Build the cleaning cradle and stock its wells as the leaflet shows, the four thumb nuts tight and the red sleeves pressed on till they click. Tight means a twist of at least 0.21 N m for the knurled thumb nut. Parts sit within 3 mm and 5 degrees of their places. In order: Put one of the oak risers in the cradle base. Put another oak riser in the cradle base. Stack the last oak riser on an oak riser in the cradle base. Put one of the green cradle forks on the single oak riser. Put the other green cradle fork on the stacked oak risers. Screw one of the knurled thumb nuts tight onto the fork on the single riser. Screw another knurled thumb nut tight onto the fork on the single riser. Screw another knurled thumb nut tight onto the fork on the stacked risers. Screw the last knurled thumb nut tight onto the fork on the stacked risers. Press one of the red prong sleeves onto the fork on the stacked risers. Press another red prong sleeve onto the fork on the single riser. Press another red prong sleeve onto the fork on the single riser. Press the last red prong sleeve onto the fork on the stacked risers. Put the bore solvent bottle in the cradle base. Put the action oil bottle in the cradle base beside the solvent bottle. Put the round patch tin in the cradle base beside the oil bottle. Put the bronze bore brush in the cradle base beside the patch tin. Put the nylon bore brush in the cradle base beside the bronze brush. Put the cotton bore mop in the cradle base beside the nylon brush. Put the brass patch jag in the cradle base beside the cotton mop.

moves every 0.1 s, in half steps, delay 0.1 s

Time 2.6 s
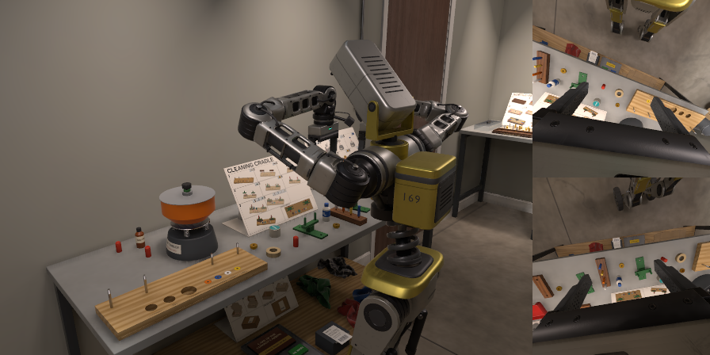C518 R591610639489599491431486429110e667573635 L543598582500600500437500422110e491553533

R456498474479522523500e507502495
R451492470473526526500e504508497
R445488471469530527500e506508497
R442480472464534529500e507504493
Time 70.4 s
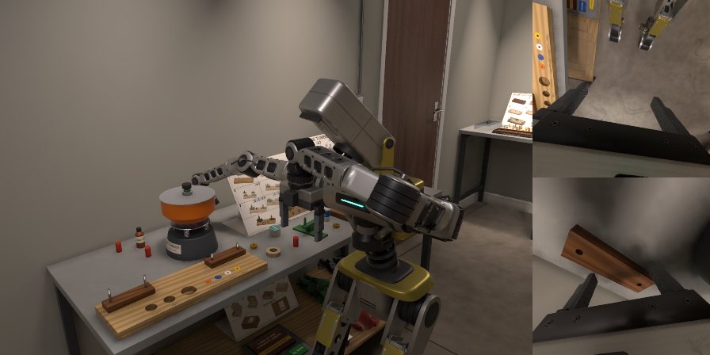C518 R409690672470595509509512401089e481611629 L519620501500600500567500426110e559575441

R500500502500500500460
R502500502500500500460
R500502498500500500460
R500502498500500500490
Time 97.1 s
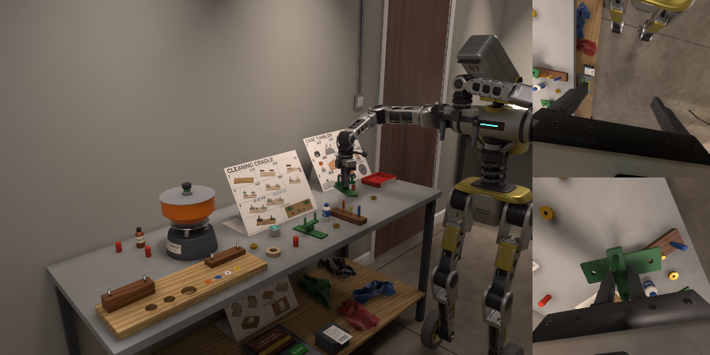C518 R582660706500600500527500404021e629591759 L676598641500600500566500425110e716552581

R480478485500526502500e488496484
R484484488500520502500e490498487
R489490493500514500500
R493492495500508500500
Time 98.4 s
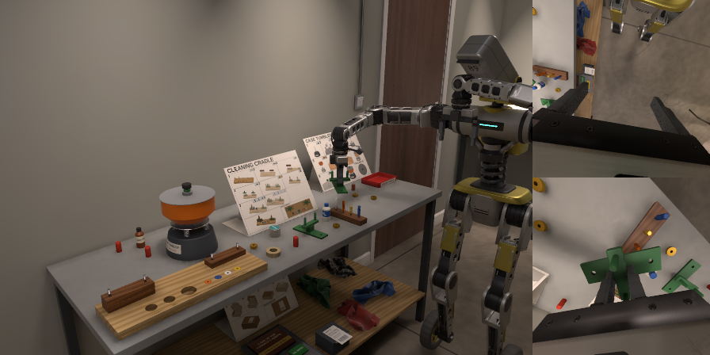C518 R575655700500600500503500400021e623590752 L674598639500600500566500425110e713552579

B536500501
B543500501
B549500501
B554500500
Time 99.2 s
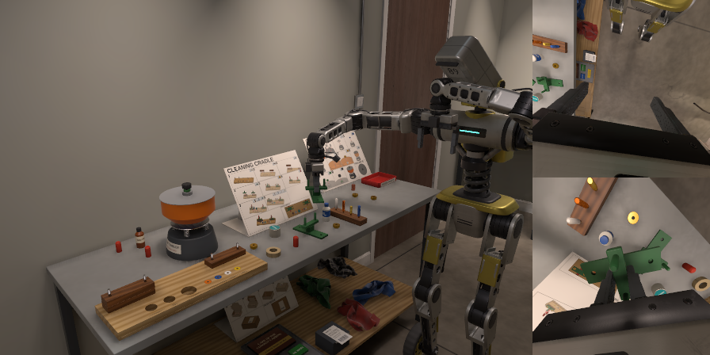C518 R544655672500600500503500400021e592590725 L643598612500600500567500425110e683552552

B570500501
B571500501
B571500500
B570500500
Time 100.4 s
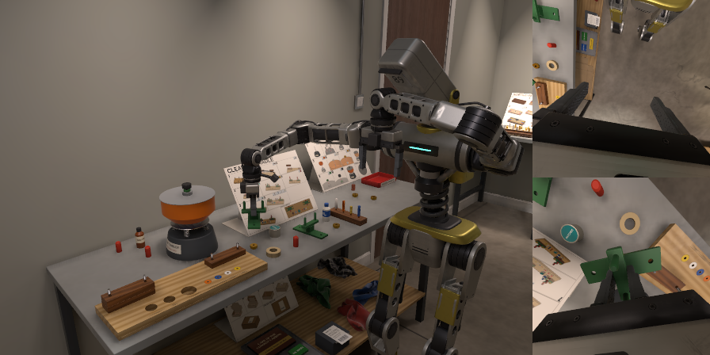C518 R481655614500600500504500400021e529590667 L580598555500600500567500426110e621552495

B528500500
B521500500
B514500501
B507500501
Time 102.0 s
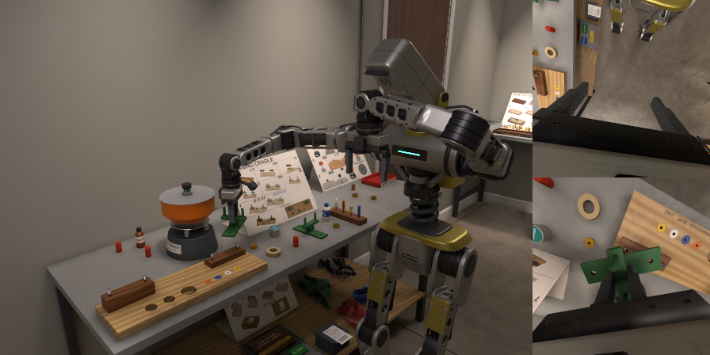C518 R464655600500600500475500403021e514592651 L569598545500600500567500426110e610552486

R477498479500534500500
R477498481500536500500
R479500481500534500500
R479500481500532502500
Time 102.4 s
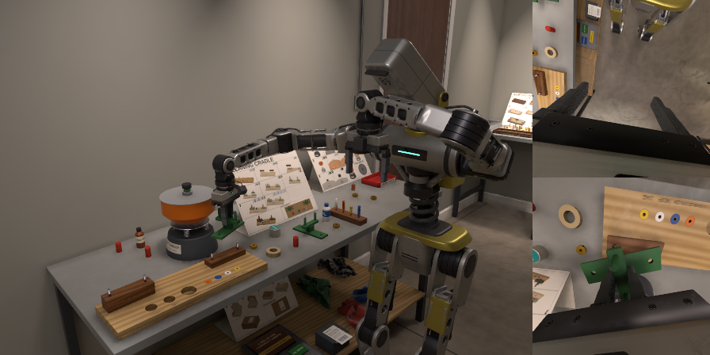C518 R459655595500600500450500413021e511593645 L569598545500600500567500426110e610552486

R479500483500530502500
R482504486500526500500
R486512490500522500500
R491520491500516500500
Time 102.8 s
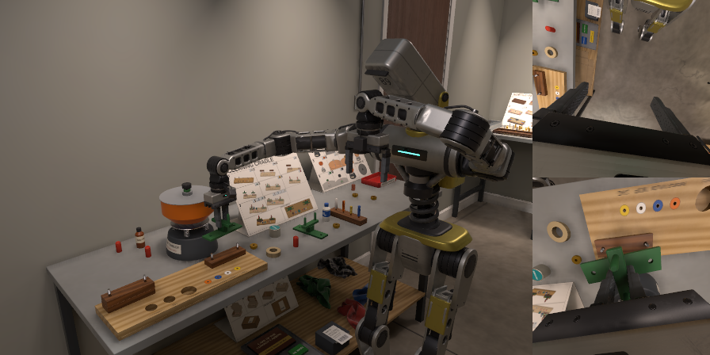C518 R455656592500600500432500427021e509594639 L569598545500600500567500426110e610552486

R495522495500510500500
R497518496
R500508500
hold
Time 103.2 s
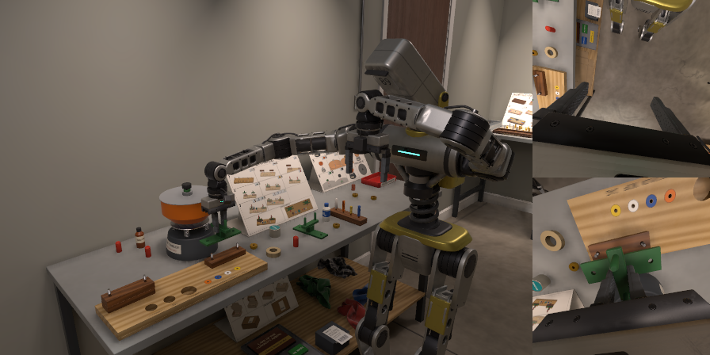C518 R454660590500600500426500433021e509596636 L569598545500600500567500426110e610552486

R500500502
hold
R502502498
R509512491
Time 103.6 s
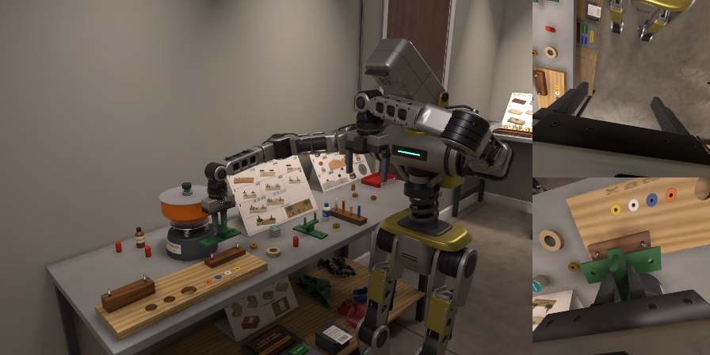C518 R454660590500600500426500433021e509596636 L569598545500600500567500426110e610552486

R514522482502502500500e499504492
R514526482e499502492
R512524484
R507522491
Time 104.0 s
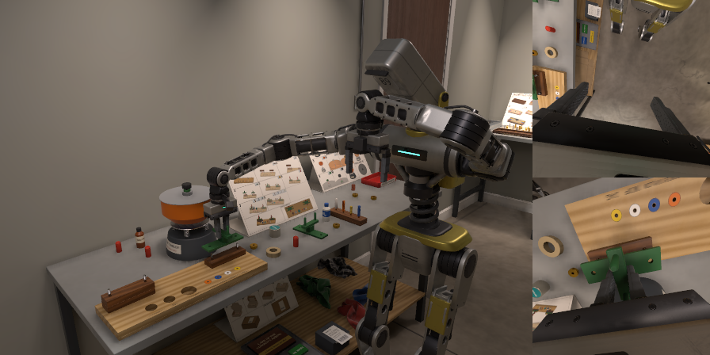C518 R456664587500600501425501434021e509597635 L569598545500600500567500426110e610553486

R504520497
R500514500
R500510500
hold
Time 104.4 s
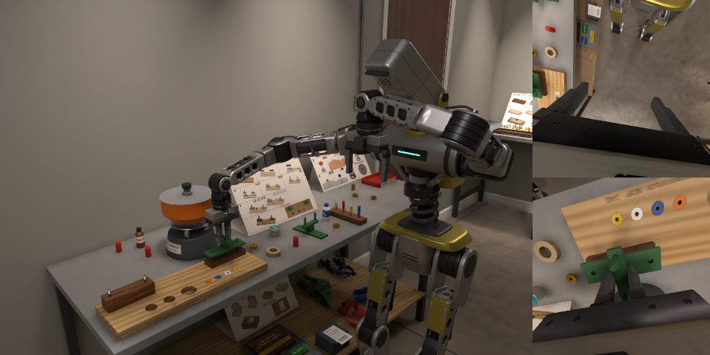C518 R457669586500600501425501433021e509599634 L569598545500600500567500426110e610553486

hold
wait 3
R502500502
hold
hold
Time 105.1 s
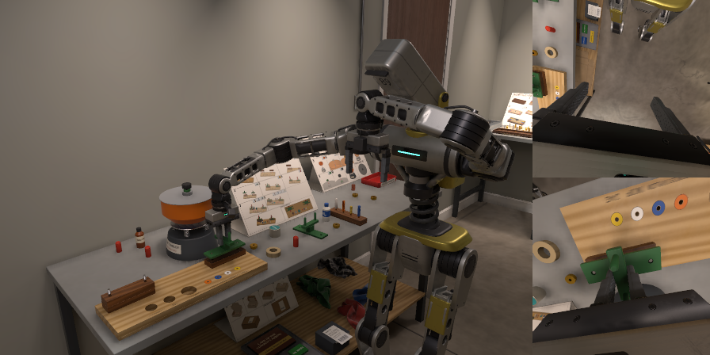C518 R457670586500600501425501433021e509599634 L569598545500600500567500426110e610553486

R501502504494500499500
R501506506488500500500
R501508506488500500500
R501508506494500499500
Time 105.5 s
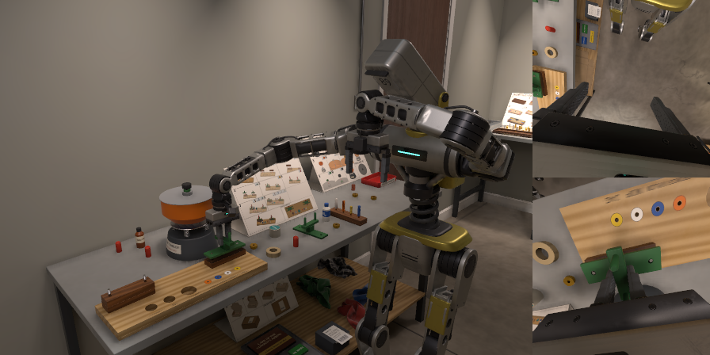C518 R457670587500600496425497433021e509599636 L569598545500600500567500426110e610553486

R501508506
R501510504502502498500
R501510504503502495500
R500508502505500495500
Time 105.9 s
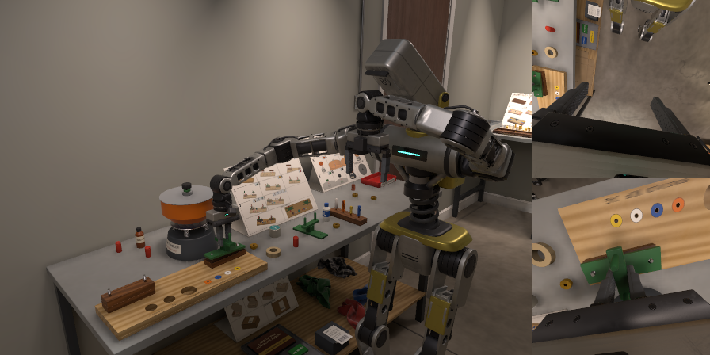C518 R457672587500600492426495433021e510600638 L569598545500600500567500426110e610553486

R500508502510500499500
R500506500514500500500
R502504500512500502500
R502504500506502503500
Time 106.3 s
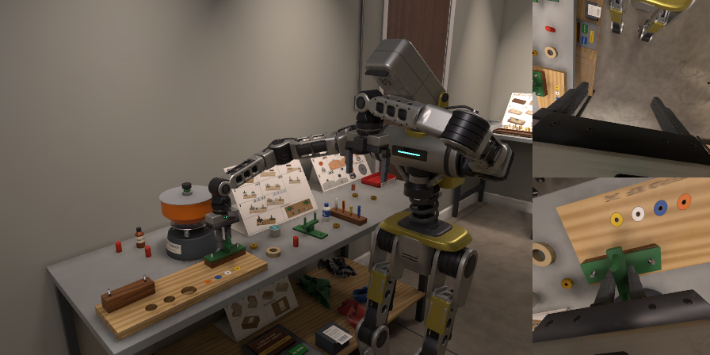C518 R457673587502600498426500433021e509601634 L569598545500600500567500426110e610553486

hold
R500504502502500500500
hold
hold
R500504502502500500512
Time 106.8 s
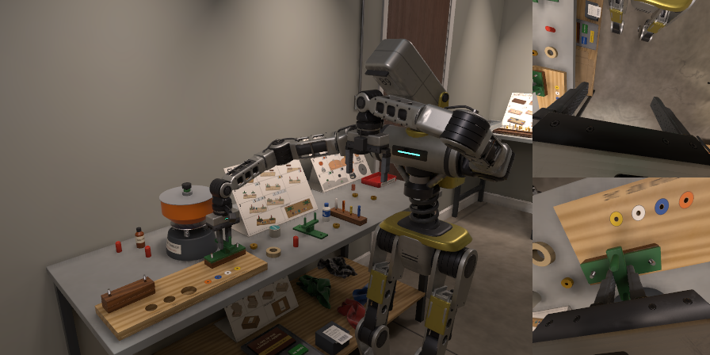C518 R457674586500600500425500433021e509601634 L570598545500600500567500426110e610553486

hold
hold
hold
R500488498
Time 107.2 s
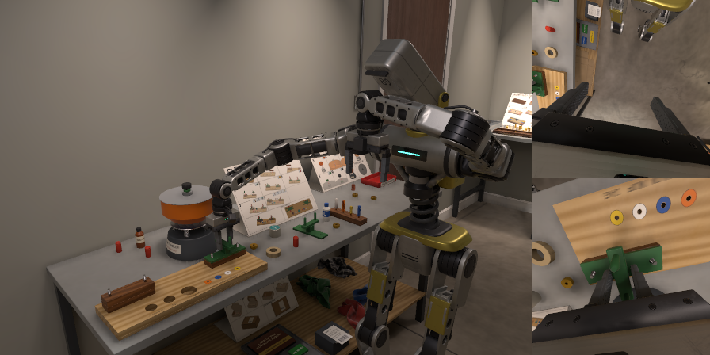C518 R457674587500600501425500434033e509601634 L569598545500600500567500426110e610553486

R500470498
R500444500
R500422500
R501412506500496500500
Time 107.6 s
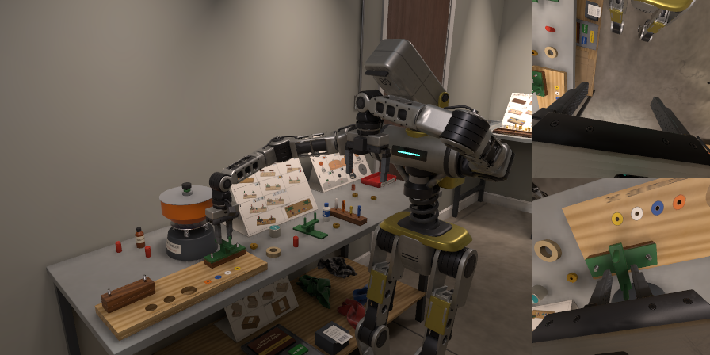C518 R457665587500600501425500434033e509599635 L569598545500600500567500426110e610553486

R502418514500488498500
R500434528500478498510e506470525
R501450536500470500500
R502460542502464500500
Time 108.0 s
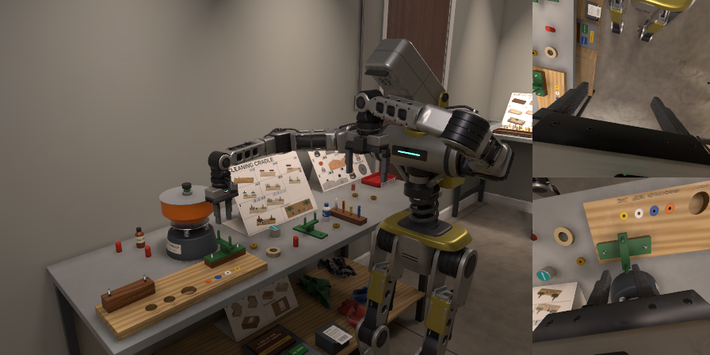C518 R457649591500600500434500425044e509592640 L569598545500600500567500426110e610552486

R500468544502464500500
R500472546500464498500
R502472546500464498500
R502472544500464500500
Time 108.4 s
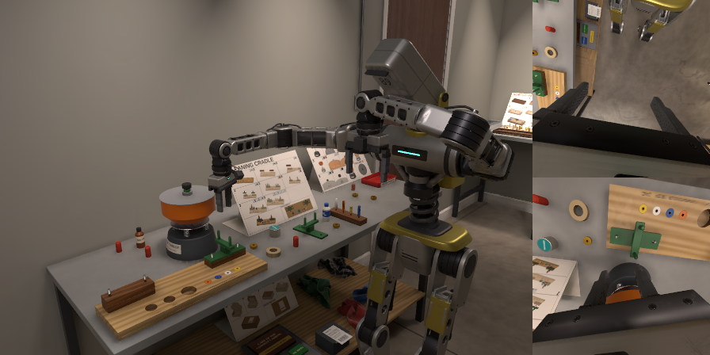C518 R458642601500600501457501410043e512589647 L569598545500600500567500426110e610552486

R500472544500464500500
R500474542500464500500
R501476538500468500500
R502480532500474498500
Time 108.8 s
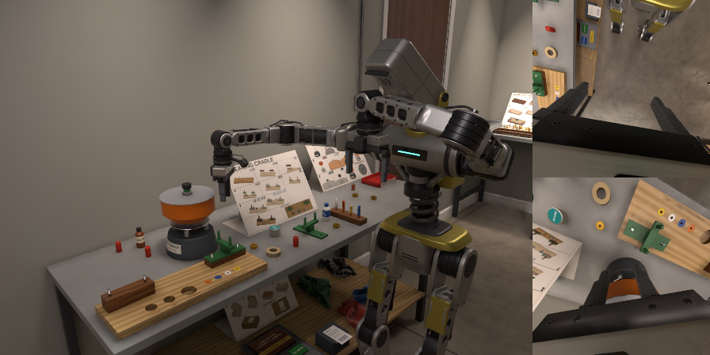C518 R458636610500600501483500401043e515588653 L569598545500600500567500426110e610552486

R502484526500478498500
R501488522500484500500
R500492514500490500500
R499496506502494500500
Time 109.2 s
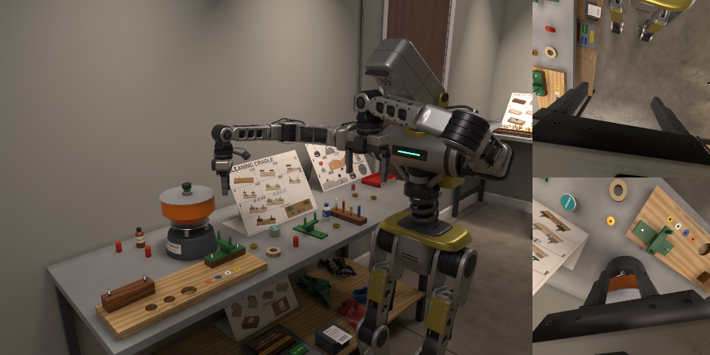C518 R458633616500600500498500400043e517587656 L569598545500600500567500426110e610552486

R498498502
R500500500500500500500
hold
hold
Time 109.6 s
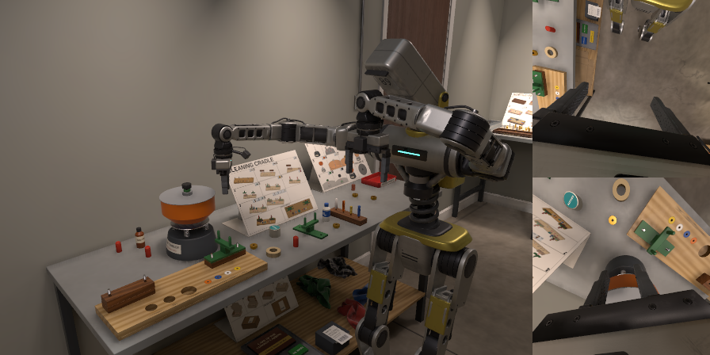C518 R458632616500600501500501400043e517587656 L569598545500600500567500426110e610552486

B497500500
B488500500
B475500499
B462500499
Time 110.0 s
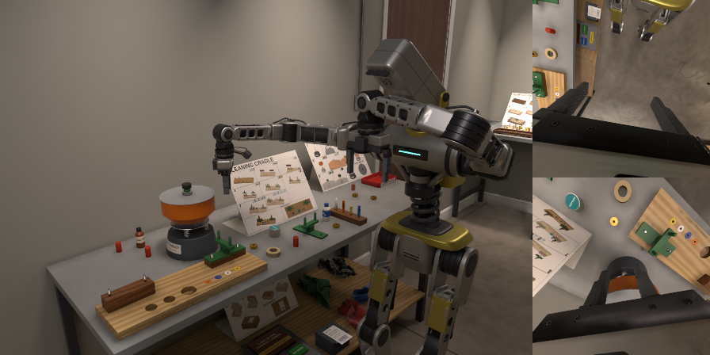C518 R460633618500600501500501400043e518587658 L571598547500600501567500426110e611552487

B452500498
B444500498
B439500498
B437500499
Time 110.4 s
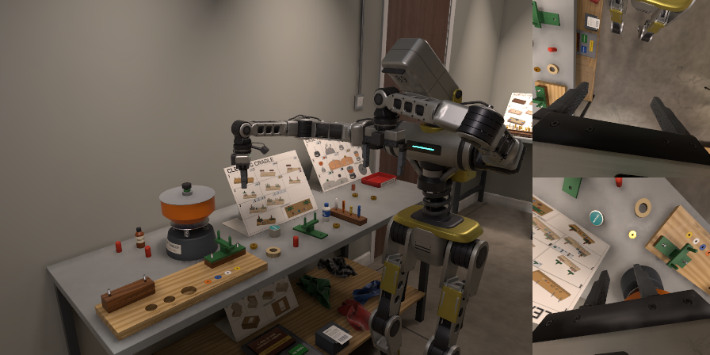C518 R479632636500600501499501400043e539587676 L590598564500600500567500426110e630553505

B439500499
B443500498
B449500498
B458500499
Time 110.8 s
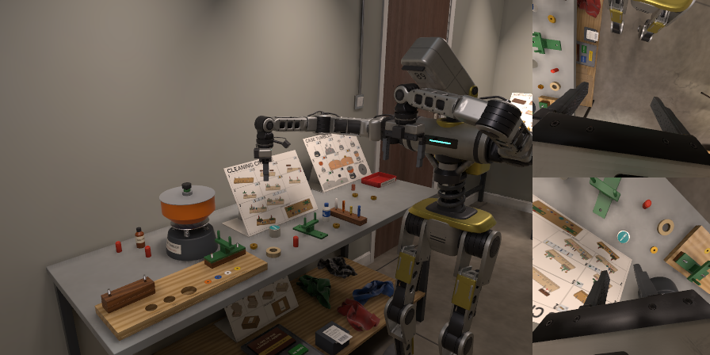C518 R497632653500600501498501400043e554587690 L607598580500600500566500425110e645552518

B469500499
B482500499
hold
hold
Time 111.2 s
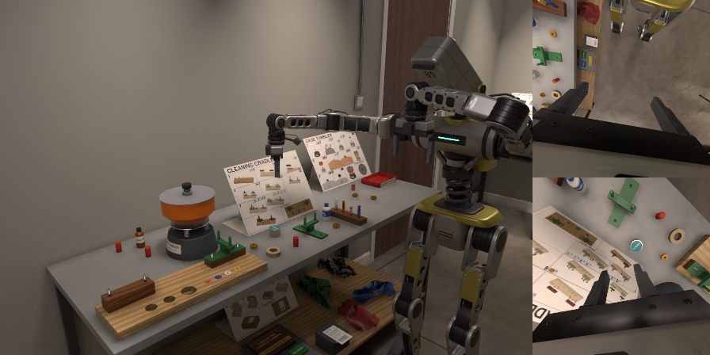C518 R506632661500600500498500400043e565587700 L617598588500600500566500425110e656552528

hold
hold
hold
hold
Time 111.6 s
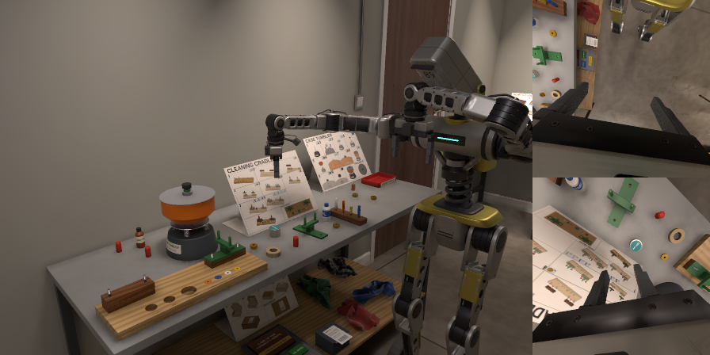C518 R505632661500600501498501400043e565587700 L616598588500600500566500425110e655552528

hold
R508508497500494500500
R518518496500486500500
R529528494500478500500
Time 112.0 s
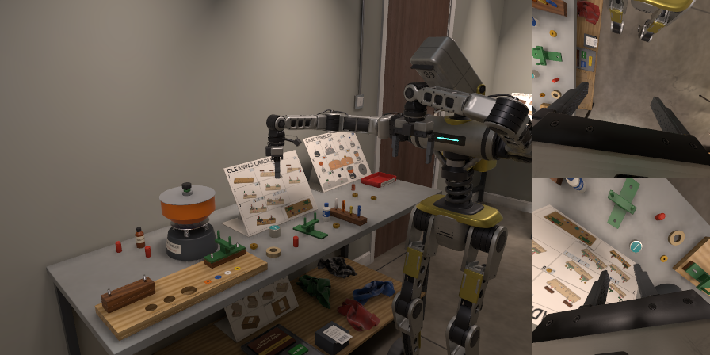C518 R506634660500600501501501400043e565587700 L616598588500600500566500425110e655552528

R539536490500472500500
R545542488500468500500
R547542487500466498500
R547544487498466498500
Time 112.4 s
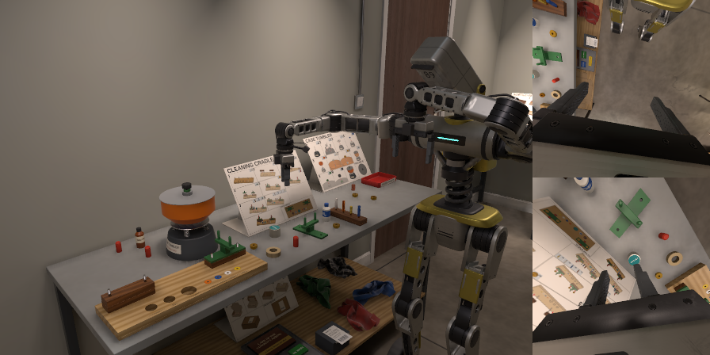C518 R515642658500600501523501403043e569587705 L616598588500600500566500425110e655552528

R547544487498466500500
R547544487500466500500
R547544487500466500500
R547544487500466500500
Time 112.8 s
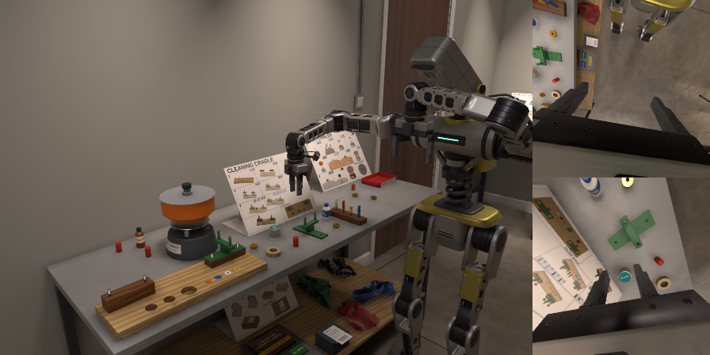C518 R527653655500600500551501414043e572588710 L616598588500600500566500425110e655552528

R545542490500468500500
R541540488498470498500
R535538491498474498500
R527538494500480500500
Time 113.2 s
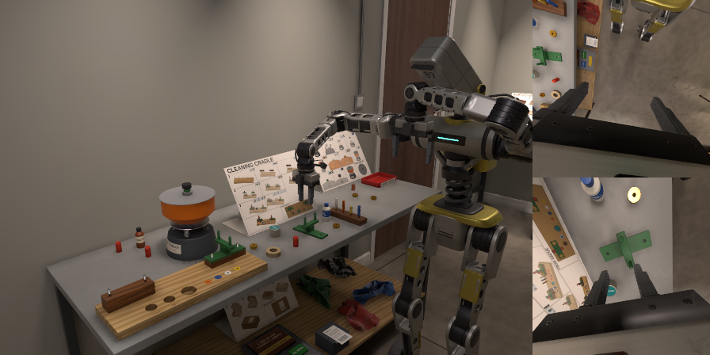C518 R535661653500600500567500426043e574588711 L616598588500600500566500425110e655552528

R520538495500486500500
R512532496500492500500
R504522497
hold
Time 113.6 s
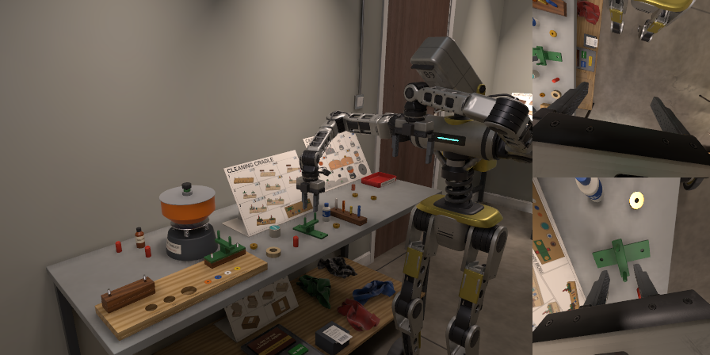C518 R539668652500600500574500432043e573589711 L616598588500600500566500425110e655552528

hold
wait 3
R498500498
hold
hold
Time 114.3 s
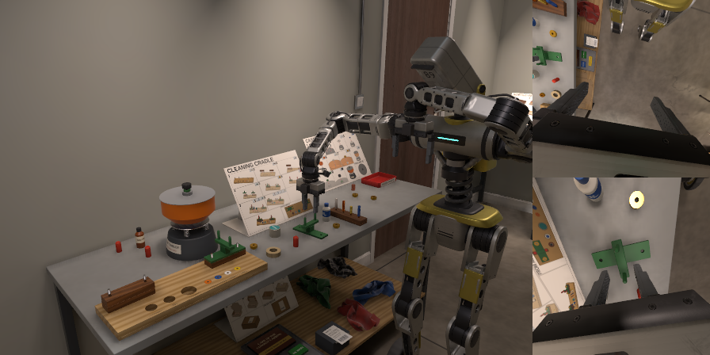C518 R538669652500600500574500432043e573589710 L616598588500600500566500425110e655552528

hold
R500520500
R500540502
R500554502
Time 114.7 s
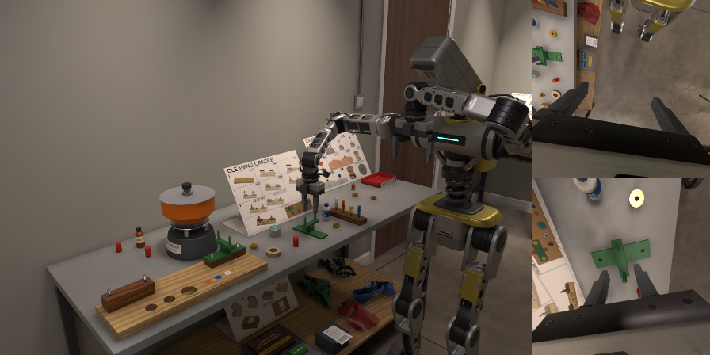C518 R538670652500600500574500432043e573589710 L616598588500600500566500425110e655552528

R500558500
R500550500
R500538500
R500528502
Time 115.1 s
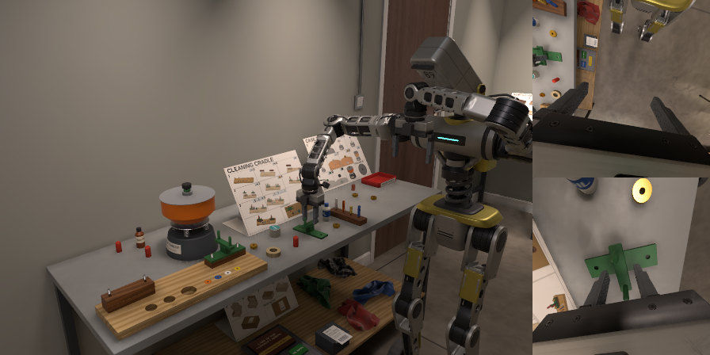C518 R538682652500600500574500432043e570593707 L616598588500600500566500425110e655552528

R502518500
R500508500
hold
hold
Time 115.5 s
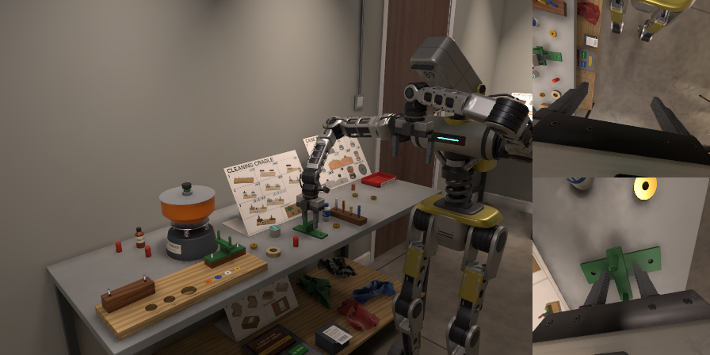C518 R538686652500600500574500432043e569594706 L616598588500600500566500425110e655552528

R500500500500500500460
R500500500500500500460
R500500500500500500468
hold
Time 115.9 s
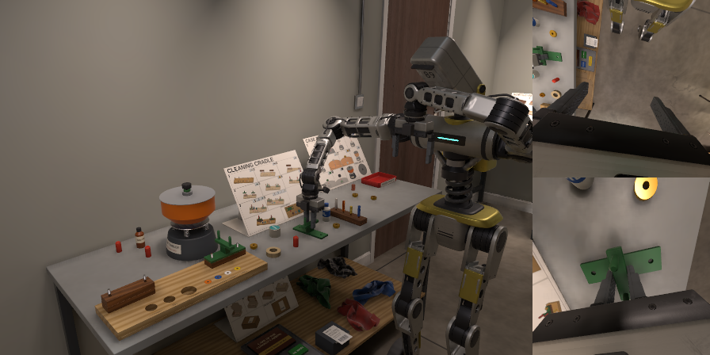C518 R538686652500600500574500432021e569594706 L616598588500600500566500425110e655552528

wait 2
R500480500
R499458496500496500500
R499434482500488500500
R500422468500478500500
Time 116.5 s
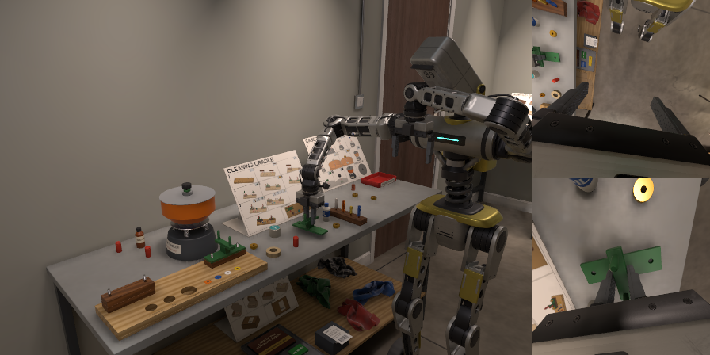C518 R538680651500600500575500434021e570593707 L616598588500600500566500425110e655552528

R500426456500472500500
R499438450500466498500
R498448446500464498500e476496471
R500452443500464500500e475496467
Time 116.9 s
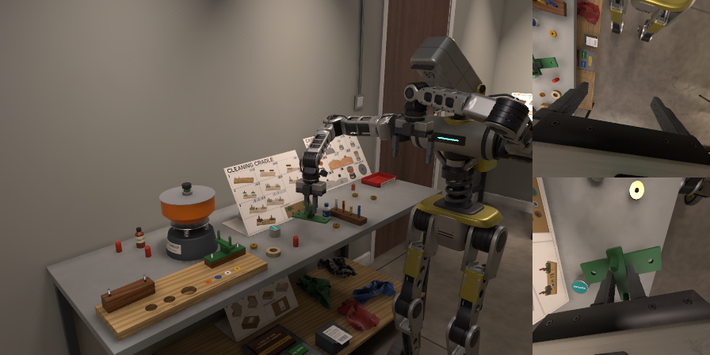C518 R538665641500600500588499453021e569592705 L616598588500600500566500425110e655552528

R500450443500462502500
R500452445500464500500
R499456450500468500500
R498462456500470500500
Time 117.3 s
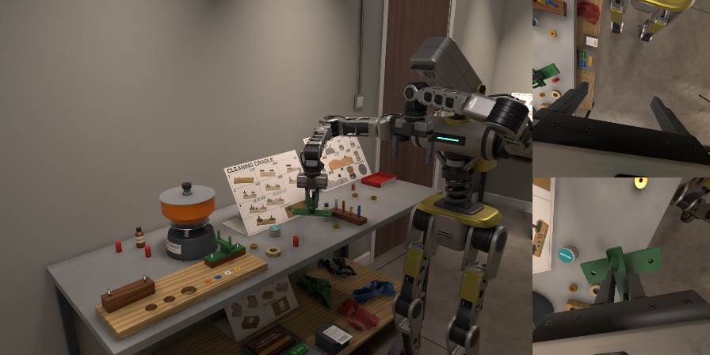C518 R538655629500600500598500479021e564591698 L616598588500600500566500425110e655553528

R499468464500476500500
R500474472500482500500
R499482480500486500500
R500490488500490500500
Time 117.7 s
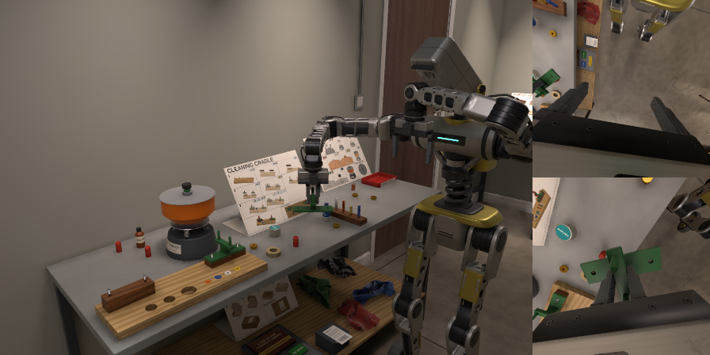C518 R538648622500600500600500496021e560591691 L616598588500600500566500425110e655552528

R499496494
R500498498
hold
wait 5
B502500500
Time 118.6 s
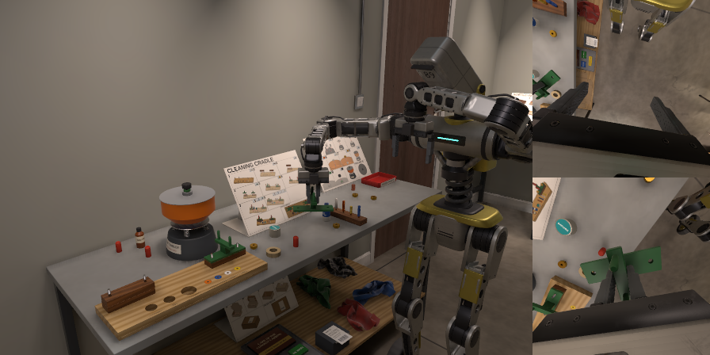C518 R538647621500600500600500499021e560591690 L616598588500600500566500425110e655553528

R502500500 B507500500
B514500500
B522500501
B530500501
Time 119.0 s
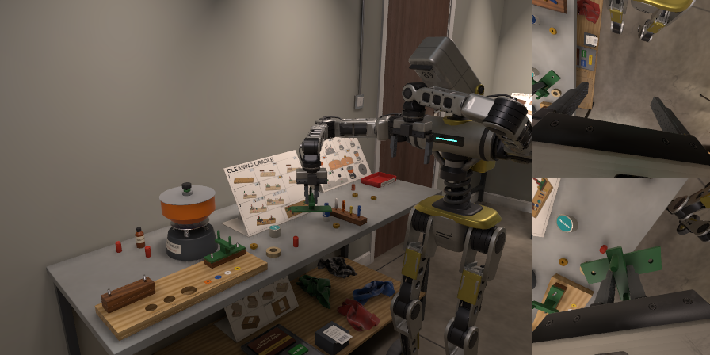C518 R536647618500600500600500499021e557591688 L613598585500600500566500425110e653552526

B536500501
B542500501
B548500501
B553500501
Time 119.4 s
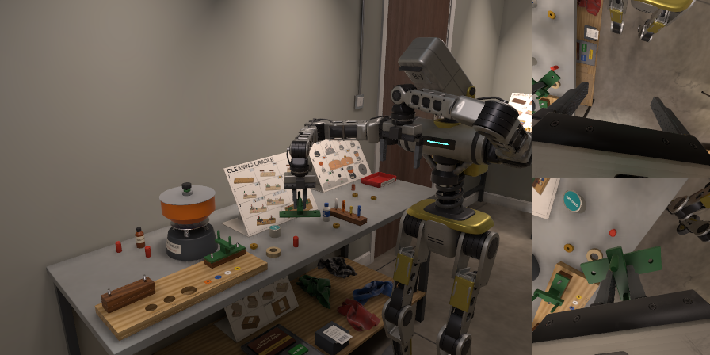C518 R521647605500600500600500499021e542591674 L598598572500600500567500425110e638552512

B558500501
B562500501
B565500501
B568500502
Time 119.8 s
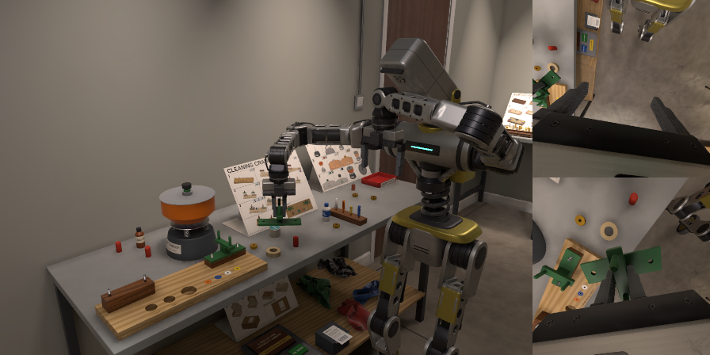C518 R504647589500600500600500499021e527591660 L581598556500600500567500426110e624552499

B570500502
B571500501
B571500501
B570500502
